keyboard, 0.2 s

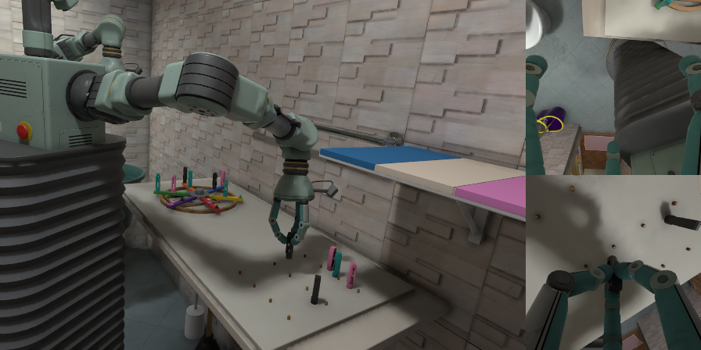R 101 339 759, 4 98 -22, -48 -17 -86, 7, tips 0 -9 145, 10 5 146, -14 7 146. L -509 113 1235, 0 100 0, 93 0 -36, 142, tips 0 82 147, 71 -41 147, -71 -41 147. Base. Camera 1279, 3 25 97, 99 -10 0

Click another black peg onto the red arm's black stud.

R> a24 r2 w39 i1 e3 x1 index 0 1 0 middle 1 1 0
